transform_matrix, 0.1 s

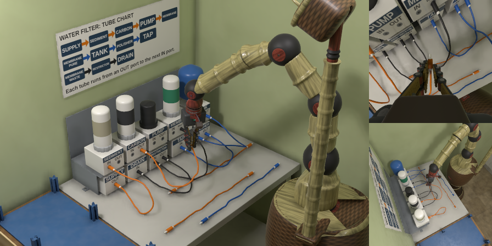R 584 27 169, 13 -11 -99, -59 -81 1, 12. Camera -545 1661 1418, 50 -70 -50, -81 -58 0
matrix: 0.796 -0.591 0.130 0.584 -0.581 -0.807 -0.108 0.027 0.169 0.010 -0.986 0.169; gripper: 0.012

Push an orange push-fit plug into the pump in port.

matrix: 0.930 -0.329 0.161 0.625 -0.323 -0.944 -0.060 0.060 0.172 0.004 -0.985 0.170; gripper: 0.000
